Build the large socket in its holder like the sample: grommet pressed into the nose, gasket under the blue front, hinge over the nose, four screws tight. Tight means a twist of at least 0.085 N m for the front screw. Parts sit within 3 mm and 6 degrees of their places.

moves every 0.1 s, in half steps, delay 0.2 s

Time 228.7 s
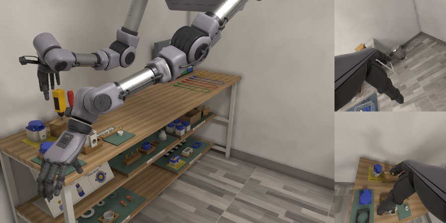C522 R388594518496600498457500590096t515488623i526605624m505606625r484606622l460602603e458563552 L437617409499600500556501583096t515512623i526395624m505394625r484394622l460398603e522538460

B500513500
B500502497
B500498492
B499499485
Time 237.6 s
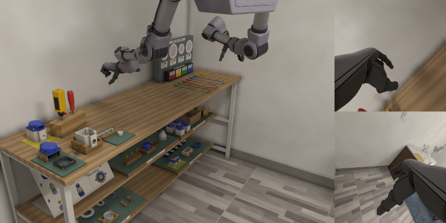C522 R592594673499600505599500514096t515488623i526605624m505606625r484606622l460602603e602563595 L420614637450583526554553434024t515481624i523427625m505456574r489460566l473463560e488554540

L497470488514516521500
L503464482516522525500
L512460473516530527500
L527460466514536529500e533532438
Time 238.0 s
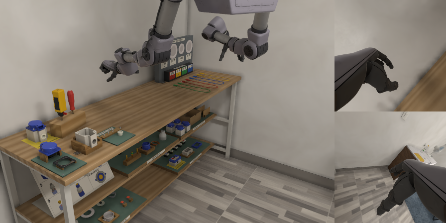C522 R592594673499600505599500514096t515488623i526605624m505606625r484606622l460602603e603563595 L419608636443572539539565435024t515481624i523427625m505456574r489460566l473463560e491558533

L537462457508540529500e541532433
L554470448500544526500
L563476433490546523500
L566488419481546519500
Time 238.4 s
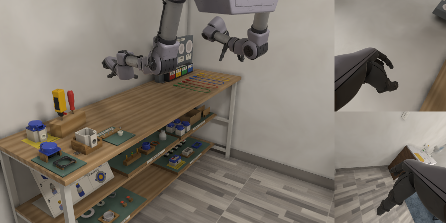C522 R592594673499600505599500514096t515488623i526605624m505606625r484606622l460602603e603563595 L426600628444559558507573432024t515481624i523427625m505456574r489460566l473463560e499565520

L567500409469542514500
L560510396461534509500
L551512388457524507500
L541512381454516504500
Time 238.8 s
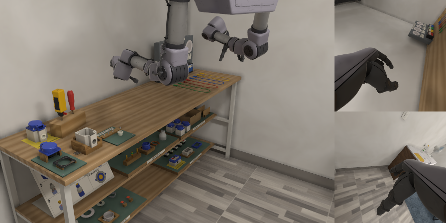C522 R592594673499600505599500514096t515488623i526605624m505606625r484606622l460602603e602563595 L440600610455566561479558421024t515481624i523427625m505456574r489460566l473463560e508568503

L531508382454508502500
L523502383456500501500
L514498395460496501500
L509494410466492501500
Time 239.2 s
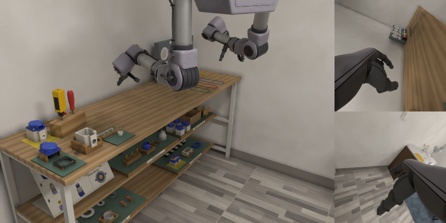C522 R592594673499600505599500514096t515488623i526605624m505606625r484606622l460602603e603563595 L447602585457581540472530409024t515481624i523427625m505456574r489460566l473463560e516568488

L505492430474492502500
L504492452482494501500
L500496474490496501500
hold
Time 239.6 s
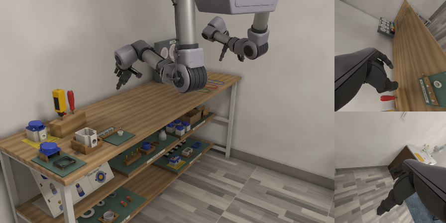C522 R592594673499600505599500514096t515488623i526605624m505606625r484606622l460602603e603563595 L448601569455586522476512404024t515481624i523427625m505456574r489460566l473463560e520566480

hold
hold
hold
hold
hold
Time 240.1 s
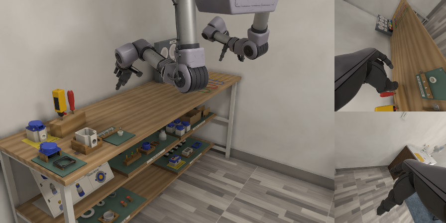C522 R592594673499600505599500514096t515488623i526605624m505606625r484606622l460602603e602563595 L448601568454587520477510403024t515481624i523427625m505456574r489460566l473463560e520566480

L502500502
hold
hold
hold
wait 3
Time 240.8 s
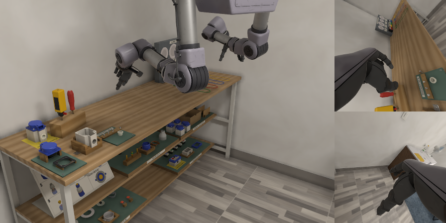C522 R592594673499600505599500514096t515488623i526605624m505606625r484606622l460602603e602563595 L448601568454587520477510403024t515481624i523427625m505456574r489460566l473463560e520566481

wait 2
R500502500 L500502500
R500510500e500510500 L500510500e498510498
R500522500e500522500 L500522500e498522498
R500534500e500536500 L500532500e498534498
R500542500e500540500 L500542500e498540498
R500552500e500546498 L500552500e500544498
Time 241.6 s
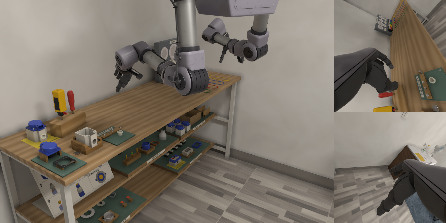C522 R592598673499600505599500514096t515488623i526605624m505606625r484606622l460602603e602567595 L448605568454587520477510403024t515481624i523427625m505456574r489460566l473463560e520570481

R500554498e500546498 L500554500e500544498
R500548500e500544498 L500548500e500544498
R500542500e500542500 L500542500e500542498
R500542502e500542500 L500542500e500542498
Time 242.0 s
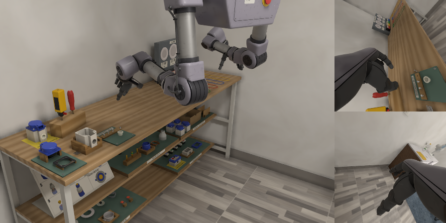C522 R592609673499600505599500514096t515488623i526605624m505606625r484606622l460602603e602576595 L448615568454587520477510403024t515481624i523427625m505456574r489460566l473463560e520579480

R500542500e500542500 L500542500e500542500
R500542500e500542500 L500542500e500542500
R500540500e500542500 L500540500e500542500
R500542500e500544500 L500542500e500544498
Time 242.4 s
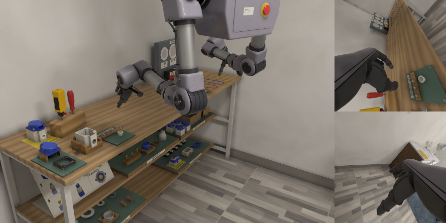C522 R592618673499600505599500514096t515488623i526605624m505606625r484606622l460602603e602585595 L448624568454587520477510403024t515481624i523427625m505456574r489460566l473463560e520587480

R500542500e500544500 L500542500e498544500
R500542500e500544500 L500544500e498544500
R500542500e500542500 L500542500e500542500
R500542500e500542500 L500542500e500542500
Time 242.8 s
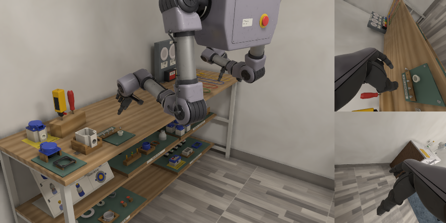C522 R592626673499600505599500514096t515488623i526605624m505606625r484606622l460602603e602594595 L448633568454587520477510403024t515481624i523427625m505456574r489460566l473463560e520596480

R500540500e500542500 L500540500e500542500
R500542500e500544500 L500542500e500544500
R500544500e500546500 L500544500e500546500
R500544500e500544500 L500544500e500544500
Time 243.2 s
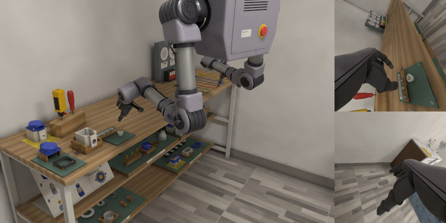C522 R592635673499600505599500514096t515488623i526605624m505606625r484606622l460602603e602602595 L448642568454587520477510403024t515481624i523427625m505456574r489460566l473463560e520605480

R500542500e500544500 L500542500e500544500
R500536500e500542502 L500534500e498544500
R500524500e502536502 L500524500e498536500
R500510500e500518502 Le498520500
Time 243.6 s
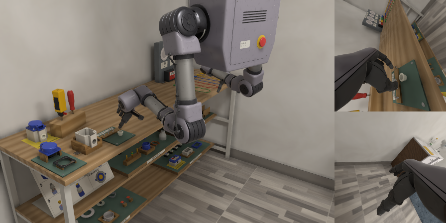C522 R592644673499600505599500514096t515488623i526605624m505606625r484606622l460602603e602611595 L448650568454587520477510403024t515481624i523427625m505456574r489460566l473463560e520614480

hold
hold
hold
hold
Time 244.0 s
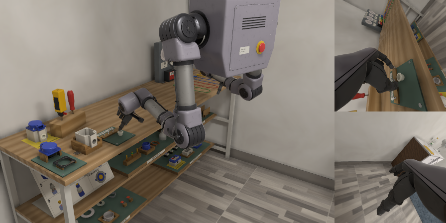C522 R592645673499600505599500514096t515488623i526605624m505606625r484606622l460602603e603614595 L448651568454587520477510403024t515481624i523427625m505456574r489460566l473463560e520617480

L491522509t500498500i500502500
L483540517t500494499i499505499r500500499l500500499
L479546516t501478495i498520495m500500498r500500497l500500498
L481536511t500499500i500500501m500500501r500500499l500500499
L490524505t500505501m500500501r500500501
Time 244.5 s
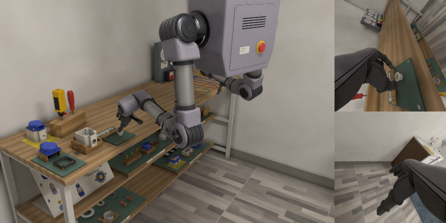C522 R592645673499600505599500514096t515488623i526605624m505606625r484606622l460602603e603614595 L446656570454587520477510403019t515477624i523430625m505456574r489460566l473463560e518617483

Lt500512503i501489503l500500501
Lt500506501
L500500500t500502500i500499500
hold
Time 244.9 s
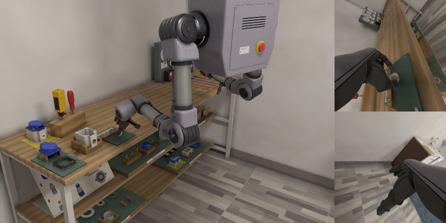C522 R592645673499600505599500514096t515488623i526605624m505606625r484606622l460602603e603614595 L444660571454587520477510403020t515478625i523429626m505456574r489460566l473463559e516618483

Lt500493500i499505500
Lt500495500i499506500
Lt500495500i499506500
Lt500496500i499507500
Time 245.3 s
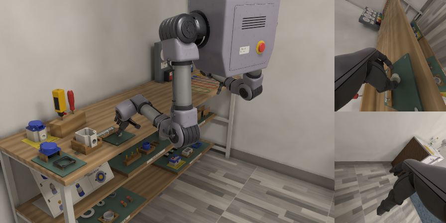C522 R592645673499600505599500514096t515488623i526605624m505606625r484606622l460602603e603614595 L444660571454587520477510403017t515476624i522431626m505456574r489460566l473463560e516618483

Lt500496500i499506500
Lt500496500i499507500
Lt500496500
Lt500497499i499505498m500500499r500500499l500500499
